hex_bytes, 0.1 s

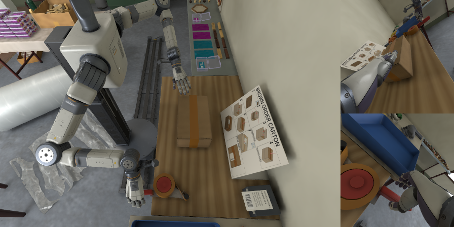R -174 863 128, 0 100 0, 9 0 -100, 53, tips 15 12 124, 21 81 125, 4 81 125, -12 81 122, -27 83 109. L 17 808 752, 7 96 -27, -26 28 92, 30, tips 56 -104 74, 27 -144 97, 5 -154 102, -18 -145 97, -40 -123 85. Base. Camera 1719, -4 82 56, 100 5 0

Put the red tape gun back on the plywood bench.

7FA7EF83F80280081D9428038977FD7FF76480080076480080076480080376C7FE800800800800800800B13800800800800800800800800800800800800800800800800800800
